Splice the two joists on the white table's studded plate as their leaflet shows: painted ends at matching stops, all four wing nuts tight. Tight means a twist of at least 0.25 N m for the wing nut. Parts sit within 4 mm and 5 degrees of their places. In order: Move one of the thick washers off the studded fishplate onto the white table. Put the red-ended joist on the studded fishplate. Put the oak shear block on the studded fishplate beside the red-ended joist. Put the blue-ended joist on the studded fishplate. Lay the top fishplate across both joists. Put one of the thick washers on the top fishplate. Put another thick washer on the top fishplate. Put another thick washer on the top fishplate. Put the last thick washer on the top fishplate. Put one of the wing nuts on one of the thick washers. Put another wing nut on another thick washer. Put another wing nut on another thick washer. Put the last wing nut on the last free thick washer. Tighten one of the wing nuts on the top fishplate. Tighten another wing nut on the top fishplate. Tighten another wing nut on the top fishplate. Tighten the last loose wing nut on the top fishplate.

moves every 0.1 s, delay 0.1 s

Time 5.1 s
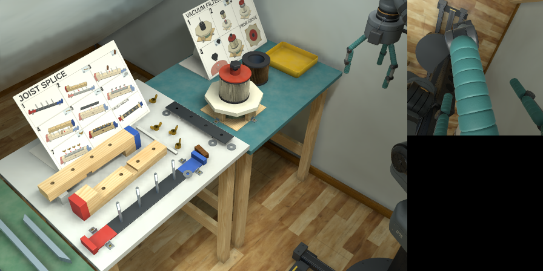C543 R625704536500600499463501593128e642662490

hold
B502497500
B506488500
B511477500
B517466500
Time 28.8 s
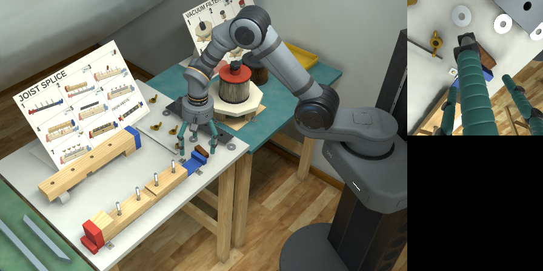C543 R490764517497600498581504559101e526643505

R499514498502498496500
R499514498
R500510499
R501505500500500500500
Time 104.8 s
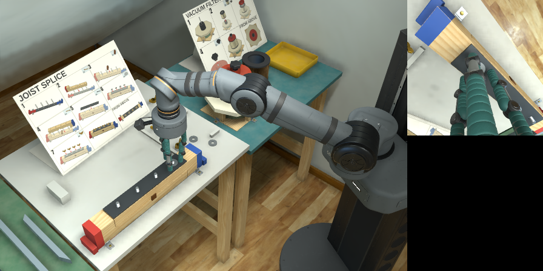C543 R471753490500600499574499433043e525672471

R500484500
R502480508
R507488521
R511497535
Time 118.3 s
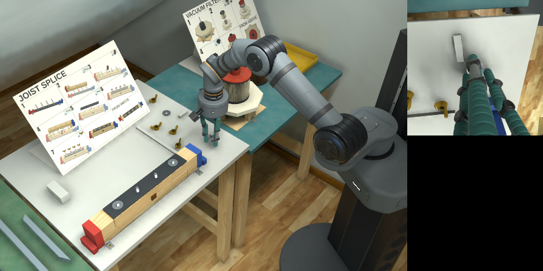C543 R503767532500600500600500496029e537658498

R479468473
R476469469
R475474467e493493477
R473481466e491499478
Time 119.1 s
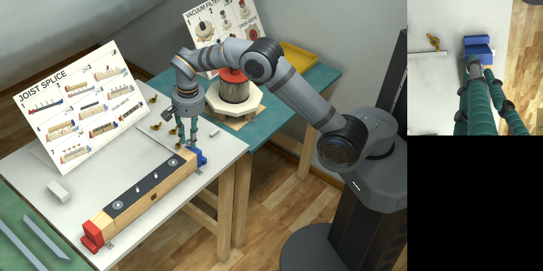C543 R481748504501600500600499496029e529653478

R467492458
R468492458
R470492462
R474494468
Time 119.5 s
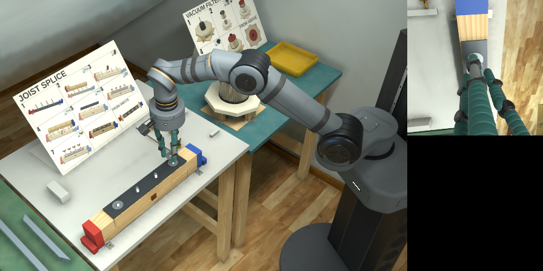C543 R467744485501600501600499496029e521657470

R482496478
hold
R499499499
hold
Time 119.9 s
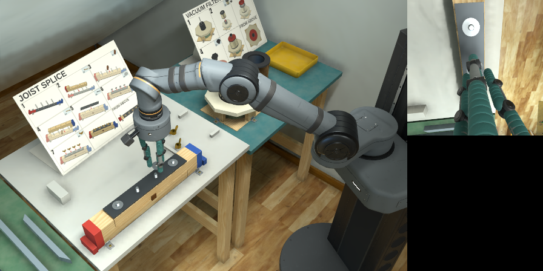C543 R461742478500600500600500496029e518659468

hold
R496510497
R494518495500500501500
R495519496
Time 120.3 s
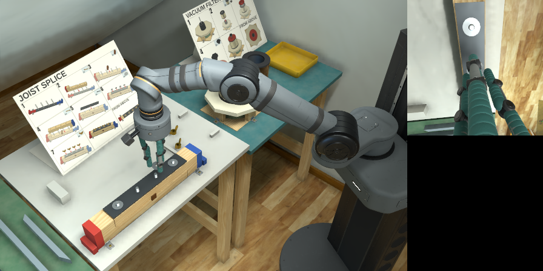C543 R460745477500600500600500496029e517661467

R499513499
R500508500
R500505500
R500504500
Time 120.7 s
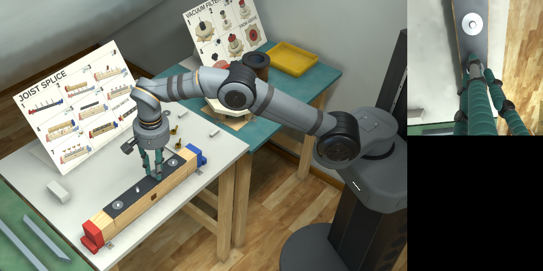C543 R459750476499600500600501496029e516663467

hold
hold
hold
R500502500
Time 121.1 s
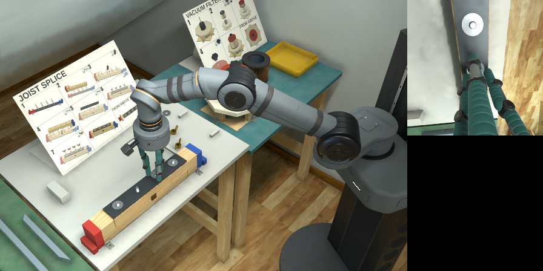C543 R459751476499600500600501496029e516663467

R500505500
R500507500
R500507500
hold
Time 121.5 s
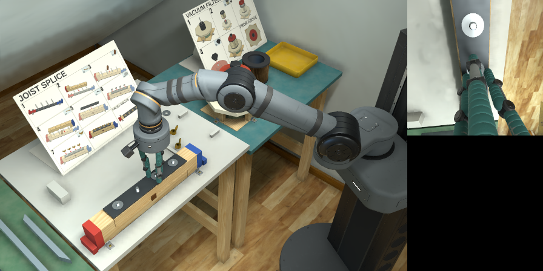C543 R459753476499600500600501496029e516664467

hold
R500504500500500500515
hold
hold
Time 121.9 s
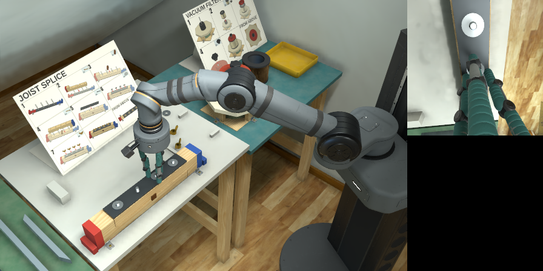C543 R459753476499600500600501496035e516664466

hold
R500502501
R500491501
R500481504
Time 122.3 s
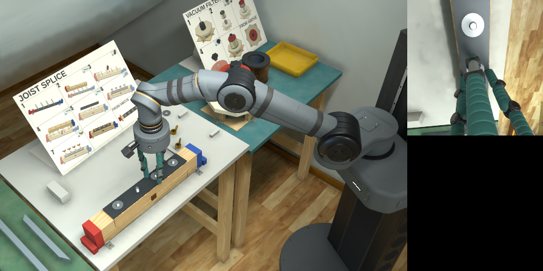C543 R459752477499600500600501496043e516664467

R500484518500500501500
R500494533500500502500
R500504545500500503500e502503525
R500508551500500503500e502506529
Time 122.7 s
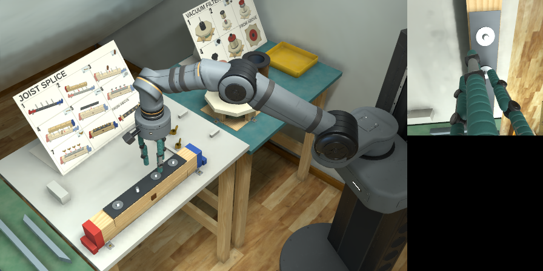C543 R459748489496600500600504496044e517662474

R500510554500500503500e501509532
R499510553500500504500
R500511553500500504500
R500510553500500504500
